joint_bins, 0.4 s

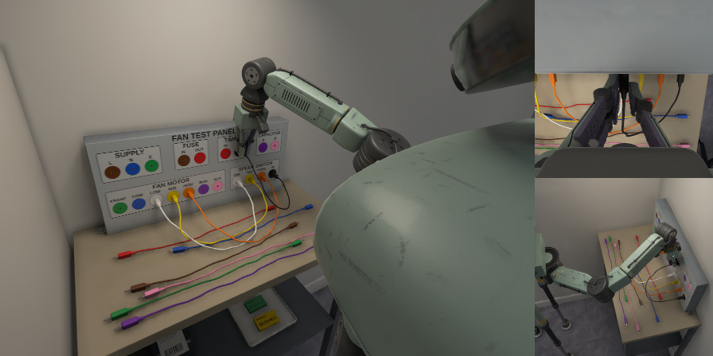R joints 52 110 -74 76 98 -95 27, 839 -109 208, 30 0 -96, 1 -100 0, 12. Torso joints 611. Base. Camera 121 272 529, 74 -49 -46, -52 -85 7

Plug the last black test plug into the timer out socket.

128 128 128 129 128 128 129 47 128 128 128 128
